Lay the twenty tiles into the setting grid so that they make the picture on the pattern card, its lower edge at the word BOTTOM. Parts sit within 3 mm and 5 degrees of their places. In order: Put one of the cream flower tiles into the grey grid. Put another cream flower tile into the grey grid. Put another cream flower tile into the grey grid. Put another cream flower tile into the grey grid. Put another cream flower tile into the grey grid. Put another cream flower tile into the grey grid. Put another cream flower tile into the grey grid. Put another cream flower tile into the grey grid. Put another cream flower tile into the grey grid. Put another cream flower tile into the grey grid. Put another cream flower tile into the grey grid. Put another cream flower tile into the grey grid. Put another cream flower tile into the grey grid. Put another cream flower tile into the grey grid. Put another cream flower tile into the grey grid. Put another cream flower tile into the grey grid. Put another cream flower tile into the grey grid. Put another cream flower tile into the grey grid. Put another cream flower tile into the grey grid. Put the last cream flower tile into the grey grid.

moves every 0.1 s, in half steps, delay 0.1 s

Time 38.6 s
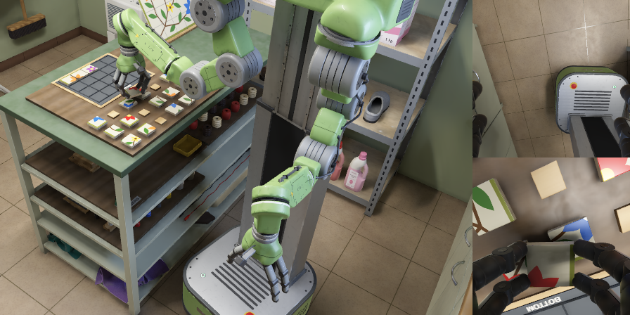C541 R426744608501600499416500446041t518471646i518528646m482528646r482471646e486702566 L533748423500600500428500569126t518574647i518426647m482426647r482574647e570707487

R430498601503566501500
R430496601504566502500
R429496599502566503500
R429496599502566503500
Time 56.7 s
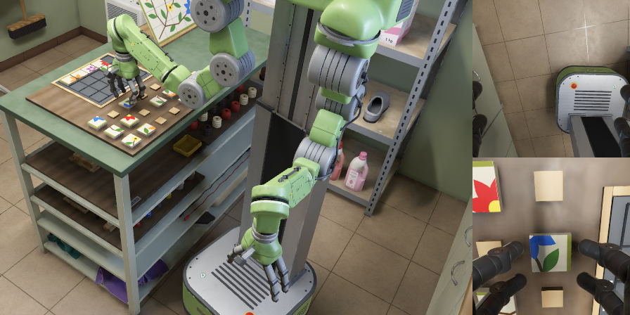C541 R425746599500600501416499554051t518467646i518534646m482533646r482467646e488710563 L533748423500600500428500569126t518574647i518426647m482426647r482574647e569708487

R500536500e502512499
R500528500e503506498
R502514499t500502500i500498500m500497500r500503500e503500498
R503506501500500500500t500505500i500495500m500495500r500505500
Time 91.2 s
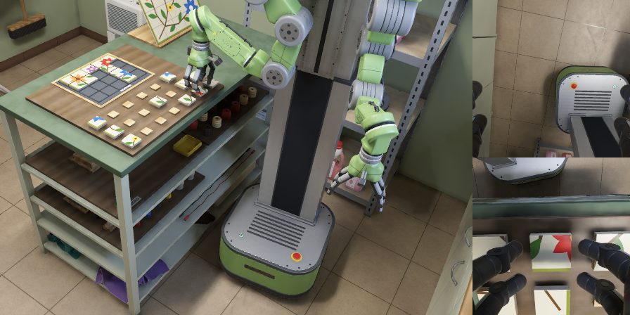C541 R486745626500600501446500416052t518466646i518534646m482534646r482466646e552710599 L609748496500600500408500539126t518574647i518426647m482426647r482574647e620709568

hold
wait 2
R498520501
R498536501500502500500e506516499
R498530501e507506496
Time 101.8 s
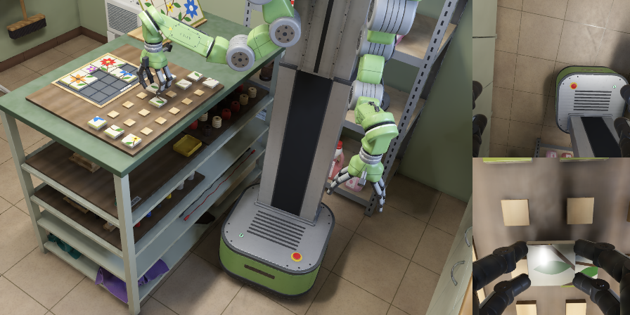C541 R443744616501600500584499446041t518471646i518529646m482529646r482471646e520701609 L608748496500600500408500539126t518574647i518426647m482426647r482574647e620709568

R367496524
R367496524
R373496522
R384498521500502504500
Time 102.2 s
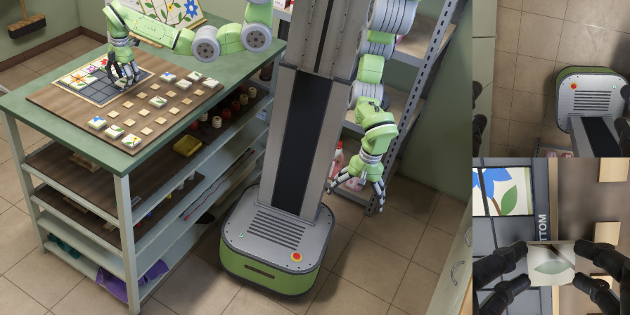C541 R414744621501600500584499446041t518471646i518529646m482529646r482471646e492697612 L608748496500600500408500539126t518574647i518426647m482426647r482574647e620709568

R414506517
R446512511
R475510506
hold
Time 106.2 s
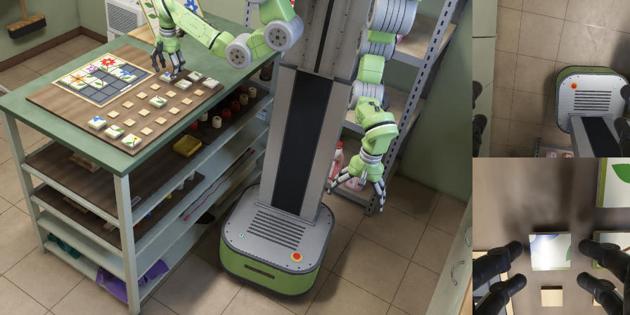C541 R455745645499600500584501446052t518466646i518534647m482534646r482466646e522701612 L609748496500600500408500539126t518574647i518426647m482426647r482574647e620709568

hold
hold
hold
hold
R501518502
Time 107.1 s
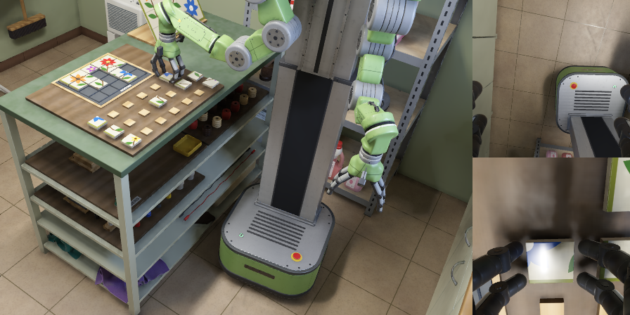C541 R455751646500600500584500446051t518466646i518534647m482534646r482466646e522703612 L608748496500600500408500539126t518574647i518426647m482426647r482574647e620709568

Ri500495500
Rt500505500i500495500m500495500r500505500
Rt500502499i500496499m500496499
Rt500509498i500487497m500487497r500512497
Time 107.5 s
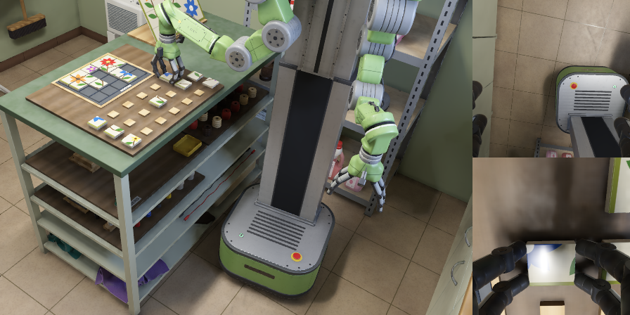C541 R455752646500600500584500446044t518470647i518530647m482530647r482470647e522704612 L608748496500600500408500539126t518574647i518426647m482426647r482574647e620709568

Rt500515496i500478494m500479494r500521494
Rt500517495i500476492m500476492r500524492
R501482502m500477493
R501466502500502500500r500523493
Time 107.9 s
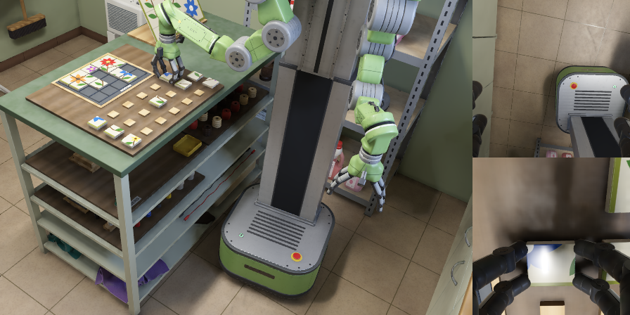C541 R455751646500600500584500446041t518471646i518529646m482528646r482471646e522704612 L608748496500600500408500539126t518574647i518426647m482426647r482574647e620709568

R497462502500514500500i500477493
R490470503500528500500
R480482505500548500500
R472494508500568500500
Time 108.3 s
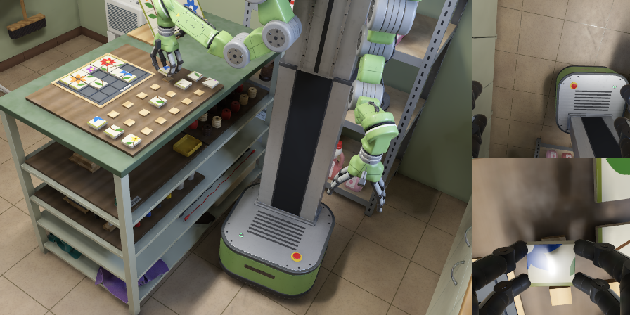C541 R453744646500600500575500434041t518471646i518529646m482528646r482471646e520701613 L609748496500600500408500539126t518574647i518426647m482426647r482574647e620709568

R468500510500582500500
R465500512500586500500
R465498512500588500500
R466498509500588500500
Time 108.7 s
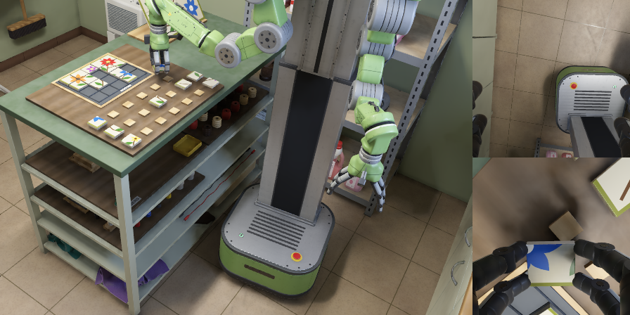C541 R446744648500600500524500403041t518471646i518529646m482528646r482471646e513703616 L608748496500600500408500539126t518574647i518426647m482426647r482574647e620709568

R466498509500588500500
R467498511500588500500
R467498511501588502500
R466498509501588502500
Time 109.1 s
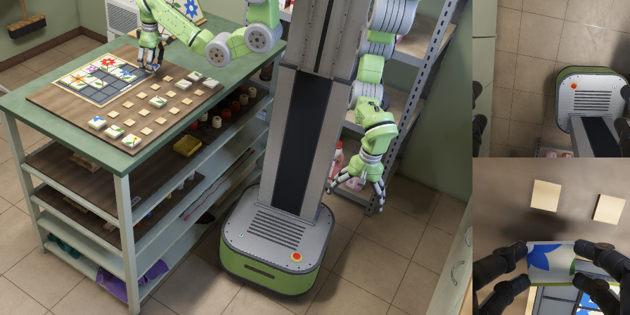C541 R438744650501600500459500409041t518471646i518529646m482528646r482471646e505705620 L608748496500600500408500539126t518574647i518426647m482426647r482574647e620709568

R467496511500590500500
R467496511500590500500
R467498511501588502500
R467498511501588502500
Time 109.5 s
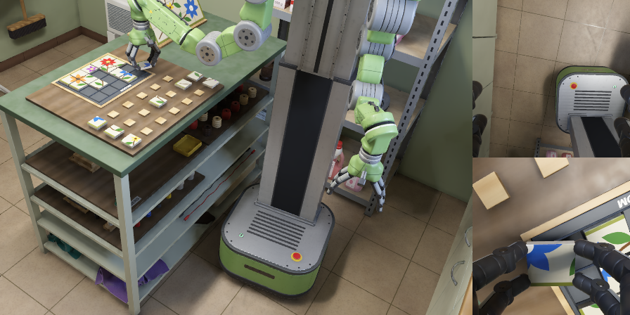C541 R430744653501600500411501454041t518471646i518529646m482528646r482471646e497707623 L608748496500600500408500539126t518574647i518426647m482426647r482574647e620709568

R466498509501588502500
R466498509501588502500
R468496510501584502500
R473498509499578503500
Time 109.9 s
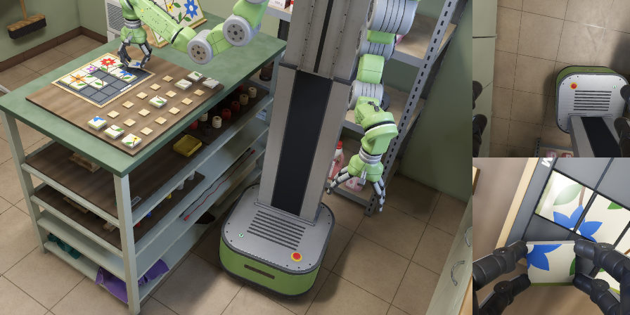C541 R422744655501600500402501517041t518471646i518529646m482528646r482471646e489707626 L608748496500600500408500539126t518574647i518426647m482426647r482574647e620709568

R480506505499558503500
R489514504501538502500
R495510503501518502500
hold
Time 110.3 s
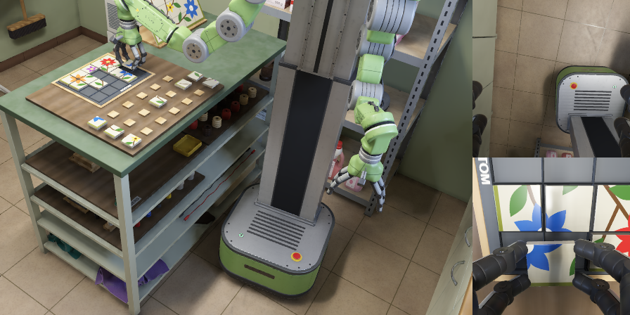C541 R418747656500600500415501553041t518471646i518529646m482528646r482471646e485707627 L608748496500600500408500539126t518574647i518426647m482426647r482574647e620709568

hold
R504498500500500500500
hold
R502498499
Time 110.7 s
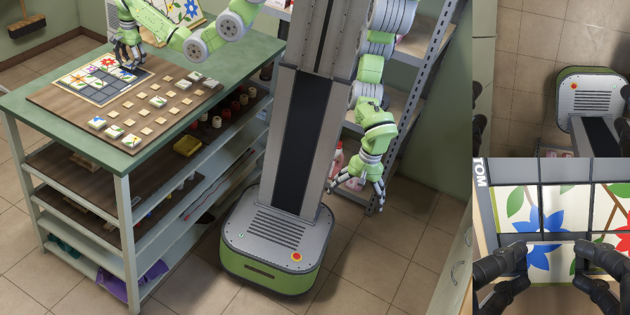C541 R418747656500600500416500554041t518471646i518529646m482528646r482471646e485708627 L608748496500600500408500539126t518574647i518426647m482426647r482574647e620709568

hold
hold
R503496501
hold
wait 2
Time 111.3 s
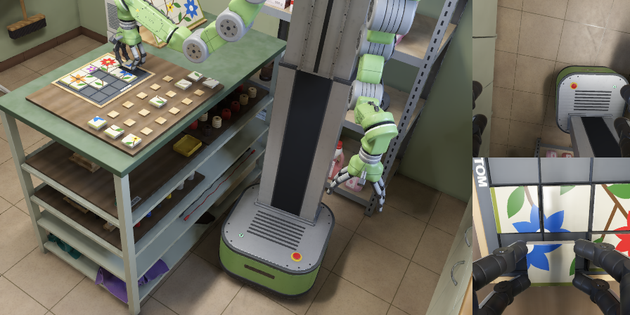C541 R418746656500600500416500554041t518471646i518529646m482528646r482471646e485707627 L608748496500600500408500539126t518574647i518426647m482426647r482574647e620709568

R502512499
R501526497
R502522499
R503508501501500502500t500512496i500482495m500483495r500517495
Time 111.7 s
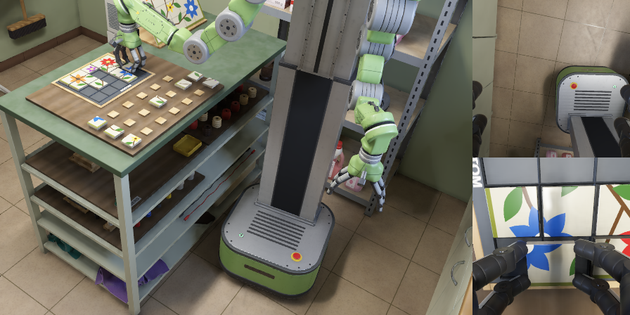C541 R418750656500600500416500554041t518471646i518529646m482528646r482471646e486708627 L608748496500600500408500539126t518574647i518426647m482426647r482574647e620709568

R503498501502502503500t500504499i500494499m500494499r500506499
R504494500504500507500t500499500i500501500m500501500r500499500
R503492498507500512500t500499500i500501500m500501500r500499500
R502492499509500515500t500498500i500502500m500502500r500499500
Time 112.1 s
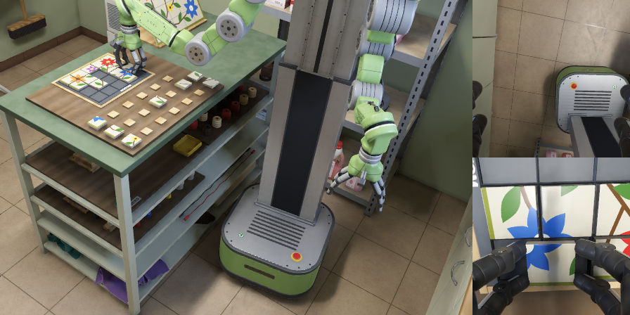C541 R418750656497600502416496554044t518470646i518530647m482530646r482470646e487710626 L608748496500600500408500539126t518574647i518426647m482426647r482574647e620709568

R496494505508500514500t500498500i500502500m500502500r500498500
R487494510505500509500t500498500i500503500m500503500r500497500
R484496512m500502500r500498500
R485498514501500502500t500499500
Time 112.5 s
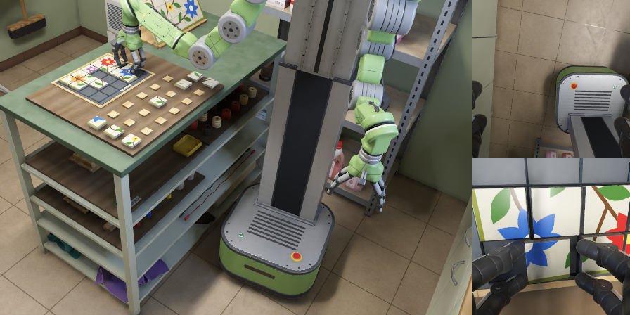C541 R416749657488599507417486554049t518467646i518533647m482533646r482467646e490712624 L608748496500600500408500539126t518574647i518426647m482426647r482574647e620709568

hold
R499498503
Rm500501500
hold
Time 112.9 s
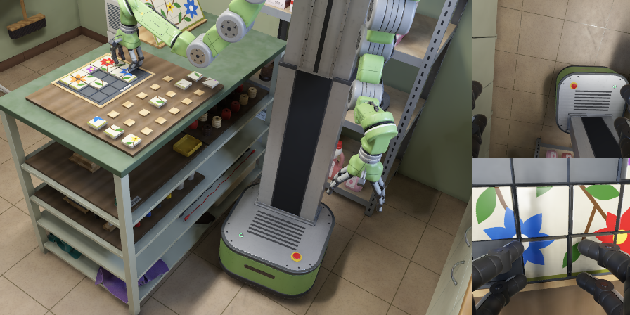C541 R414749658488599507417486554051t518467646i518534647m482533646r482467646e489711625 L608748496500600500408500539126t518574647i518426647m482426647r482574647e620709568

R504496500499500498500t500499500r500499500
R515480493492500486500
R526464485486498476500
R527470475490486483500
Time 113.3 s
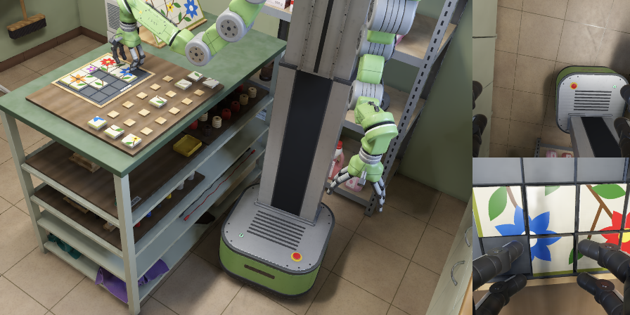C541 R416746657495600504416494554051t518466646i518534647m482534646r482466646e487710626 L608748496500600500408500539126t518574647i518426647m482426647r482574647e620709568

R527486463496472493500
R542496438499448498500
R556498415499426498500
R567500401499414498500
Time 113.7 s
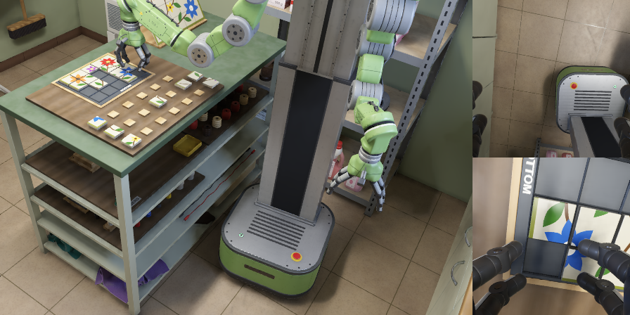C541 R423744646499600500404499527052t518466646i518534647m482534646r482466646e490709623 L608748496500600500408500539126t518574647i518426647m482426647r482574647e620709568

R570500395499408498500
R570500395499406498500
R570500395499406498500
R567500399499408498500
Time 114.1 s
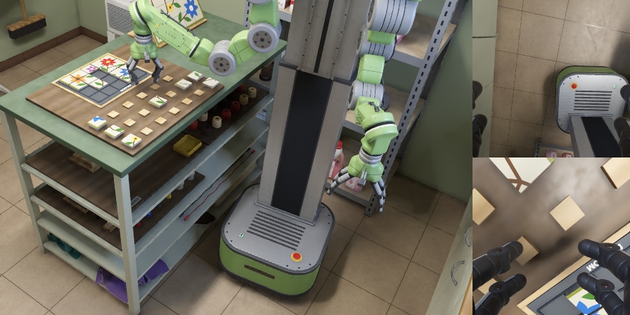C541 R438744624499600501408499461052t518466646i518534647m482534646r482466646e507710613 L608748495500600500408500539126t518574647i518426647m482426647r482574647e620709568

R561502407499416498500
R547506430499438498500
R529510455499460498500
R514510477498480497500
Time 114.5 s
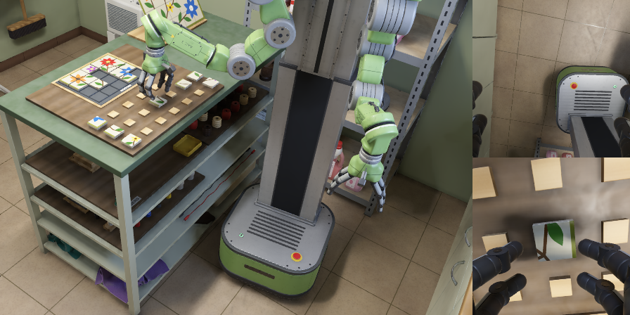C541 R449744606499600501441500419052t518466646i518534647m482534646r482466646e521709608 L609748496500600500408500539126t518574647i518426647m482426647r482574647e620709568

Re519456500
R501500502497498499500
hold
hold
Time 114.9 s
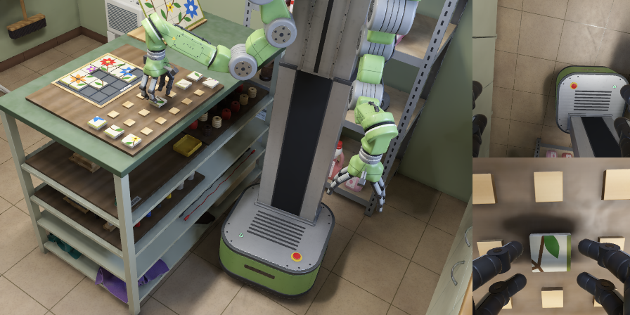C541 R450745605500600500446500416052t518466646i518534647m482534646r482466646e522709608 L608748496500600500408500539126t518574647i518426647m482426647r482574647e620709568

R503520501
R501538502e509516499
R500530500501500502500
R501516502t500502500i500497500m500497500r500502500
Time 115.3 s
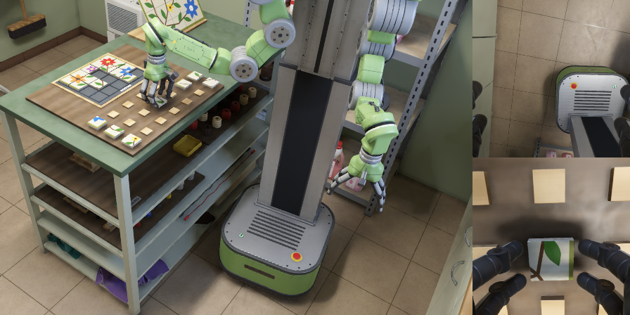C541 R450750605500600500446500416052t518466646i518534647m482534646r482466646e523711608 L608748496500600500408500539126t518574647i518426647m482426647r482574647e620709568

R501506502500500500500t500505500i500495500m500495500r500505500
R501502502i500495500
Rt500505500i500495500m500495500r500505500
Rt500501500i500498500m500499500r500501500
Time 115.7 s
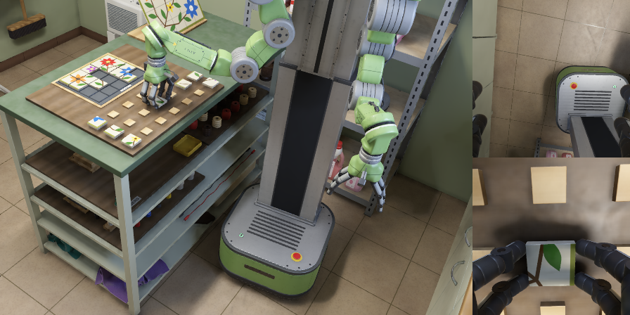C541 R450752605500600500446500416044t518470647i518530647m482530647r482470646e524712608 L608748496500600500408500539126t518574647i518426647m482426647r482574647e620709568

Rt500506499i500489498m500490498r500510498
Rt500513497i500481495m500481495r500519495
Rt500517495i500476492m500476493r500524493
hold
hold
R501500502
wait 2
R501482502
R499466503500498500500
R489462504500488500500
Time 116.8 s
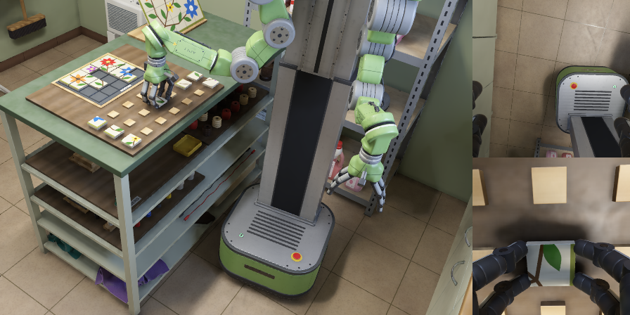C541 R450751605500600500446500416041t518471646i518528646m482529646r482471646e523711608 L608748496500600500408500539126t518574647i518426647m482426647r482574647e620709568

R475468508500472500500
R453482514500448500500
R431494521500426500500
R418498523500414500500
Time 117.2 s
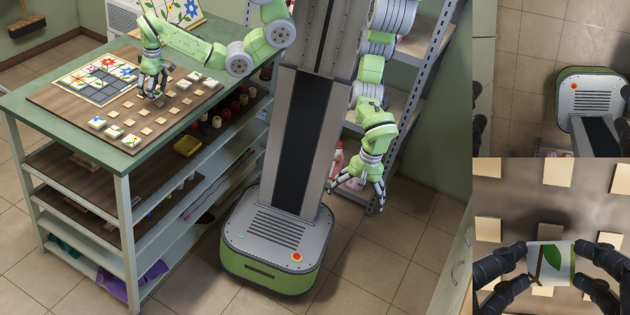C541 R445744606500600500466500406041t518471646i518528646m482529646r482471646e517706608 L609748496500600500408500539126t518574647i518426647m482426647r482574647e620709568

R413498526500408500500
R413498526499406503500
R415498525499406503500
R418496523499410503500
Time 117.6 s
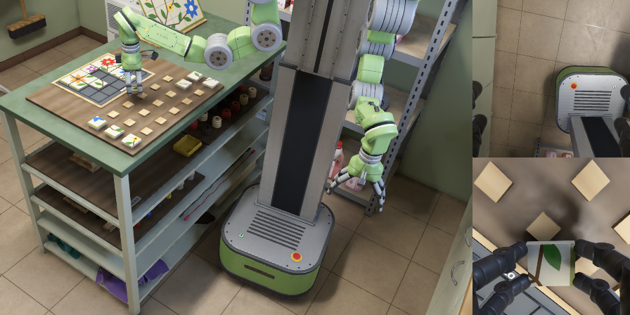C541 R426745612501600500531500405041t518471646i518528646m482529646r482471646e500701609 L608748496500600500408500539126t518574647i518426647m482426647r482574647e620709568

R425498522499418503500
R443506518499438503500e455466506 Le500502500
R463514513500458504500
R484510505500480504500
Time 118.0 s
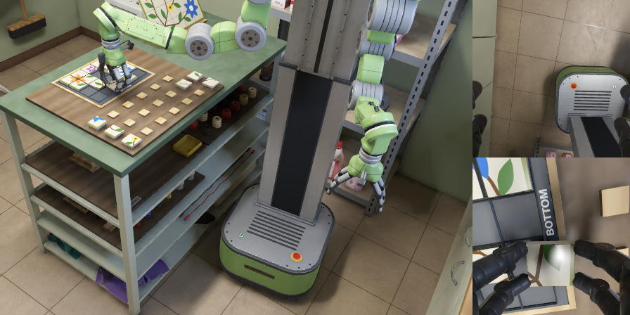C541 R410745616502600500579499438041t518471646i518528646m482529646r482471646e485693611 L608748496500600500408500539126t518574647i518426647m482426647r482574647e620709568

hold
hold
hold
R501512502501498502500
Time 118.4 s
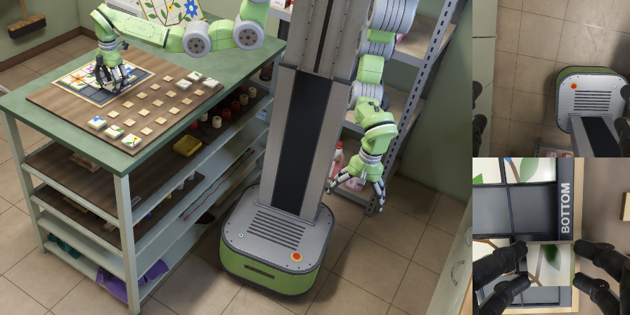C541 R408747617500600500584500445041t518471646i518528646m482529646r482471646e484693611 L608748496500600500408500539126t518574647i518426647m482426647r482574647e620709568

R501526502e503522501
R503520501e503520501
R503508501t500512497i500482495m500483495r500517495e503510501
R503496501500500504500t500504499i500494499m500494499r500506499e506502499
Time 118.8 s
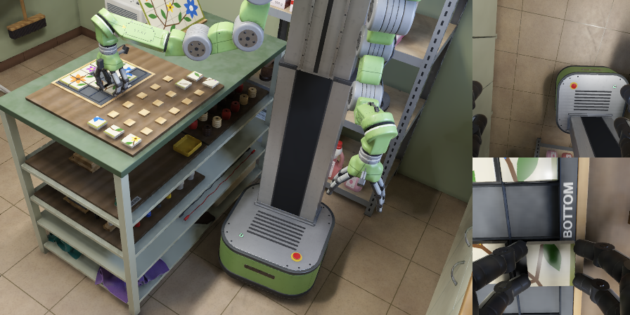C541 R408751617500600501584500446041t518471646i518528646m482529646r482471646e485696611 L608748496500600500408500539126t518574647i518426647m482426647r482574647e620710568

R504492500503500505500t500499500i500501500m500501500r500499500
R504490500506500510500t500499500i500501500m500501500r500499500
R503492501509500515500t500498500i500501500m500501500r500499500
R496494505508500514500t500498500i500502500m500502500r500498500
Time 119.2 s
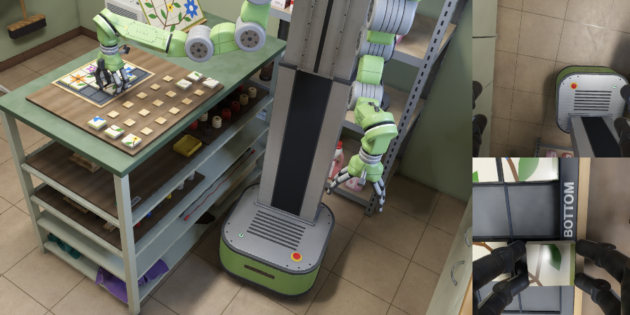C541 R408750617495600503584505446045t518469646i518530647m482531647r482469647e487697611 L608748496500600500408500539126t518574647i518426647m482426647r482574647e620710568

R487496510506500510500t500497500i500503500m500503500r500497500
R484496512t500498500
R485498514
R492498510
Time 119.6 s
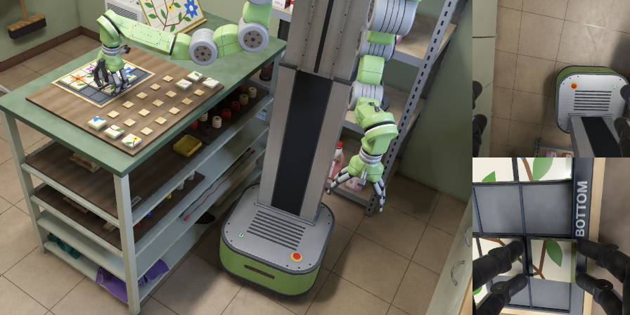C541 R405749618488599508584514447050t518467646i518533647m482533647r482467647e489699610 L608748496500600500408500539126t518574647i518426647m482426647r482574647e620710568

hold
hold
hold
hold
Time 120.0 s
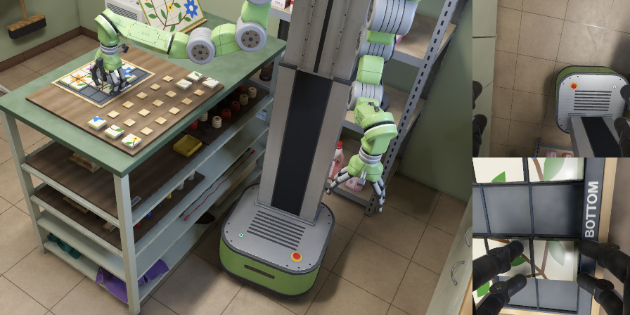C541 R404749619488599507584514447051t518466646i518533647m482533647r482466646e488698610 L608748496500600500408500539126t518574647i518426647m482426647r482574647e620710568

R514478492492500486500
R525462483484504477500
R518470475487514482500
R507488465496528493500
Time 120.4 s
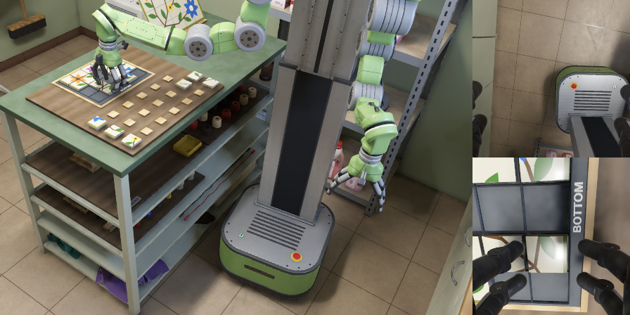C541 R407745617496600502584505445051t518466646i518533647m482534647r482466646e485695611 L608748496500600500408500539126t518574647i518426647m482426647r482574647e620710568

R503496442499552498500
R499496421500574500500
R497496406500586500500
R497498402500592500500
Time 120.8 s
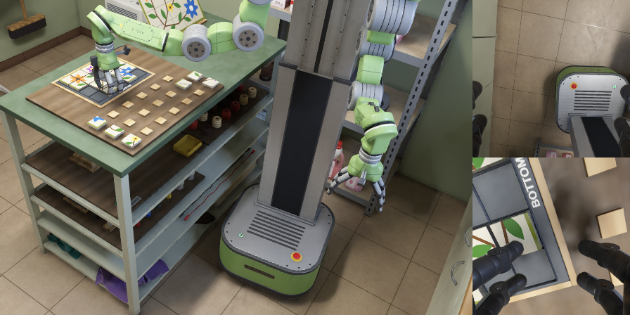C541 R407744605499600501559501419051t518466646i518533647m482534647r482466646e483695607 L608748496500600500408500539126t518574647i518426647m482426647r482574647e620710568

R496498400498594501500
R497498402498594501500
R499498405498590501500
R499498412498582501500
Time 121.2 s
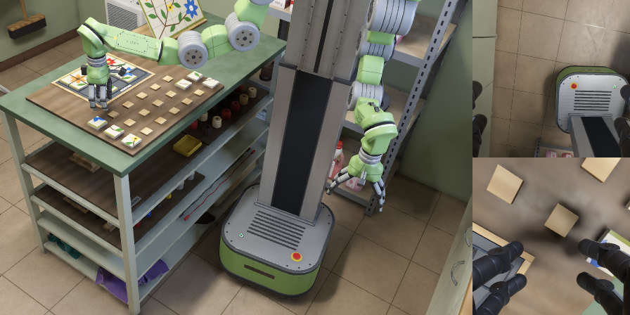C541 R406744584500600502493502400051t518466646i518533647m482534647r482466646e480696598 L608748496500600500408500539126t518574647i518426647m482426647r482574647e620710568

R499502436498562501500
R499506459498540501500
R502504480498520501500
R502500496
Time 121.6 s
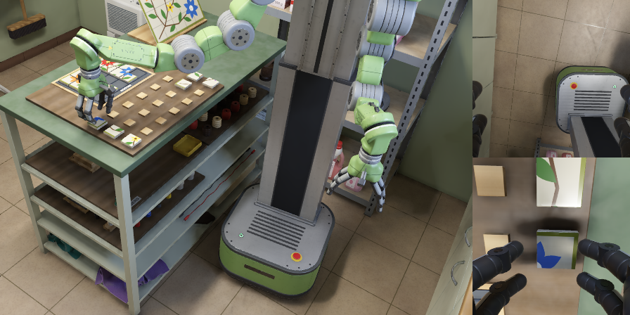C541 R405745569501600501449502414051t518466646i518533647m482534647r482466646e477696591 L608748495500600500408500539126t518574647i518426647m482426647r482574647e620710568

hold
hold
hold
hold
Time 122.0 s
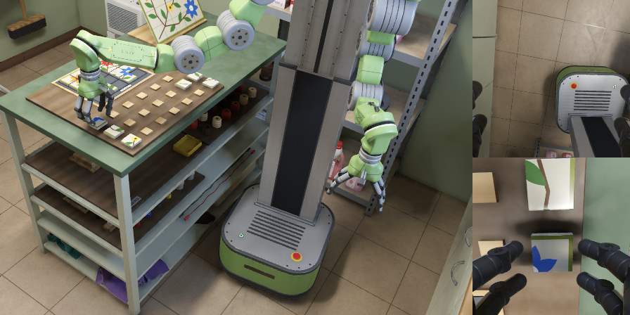C541 R405746568500600501446501416051t518466646i518533647m482534647r482466646e477696591 L608748496500600500408500539126t518574647i518426647m482426647r482574647e620710568

hold
R504496500
hold
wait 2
R500518500
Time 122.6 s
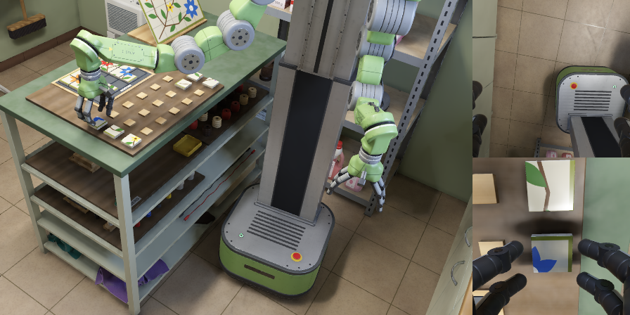C541 R405745568500600501446501416051t518466646i518533647m482534647r482466646e477697591 L608748496500600500408500539126t518574647i518426647m482426647r482574647e620710568

R500534500498502501500
R501530502
R501514502t500503500i500497500m500497500r500503500
R503504501t500505500i500495500m500495500r500505500
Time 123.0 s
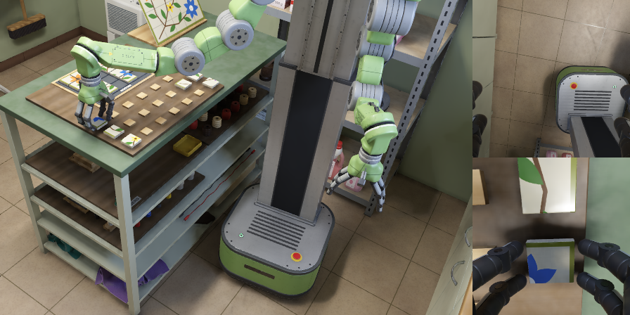C541 R405751568500600500446500416051t518466646i518533647m482533647r482466646e477698591 L608748496500600500408500539126t518574647i518426647m482426647r482574647e620710568

Ri500495500
Rt500505500i500495500m500495500r500505500
Rt500503499i500495499m500496499r500504499
Rt500509498i500486497m500487497r500513497
Rt500515495i500478493m500478493r500522493
R503496501t500517495i500476492m500476492r500524492
R503480501t500516495r500523493
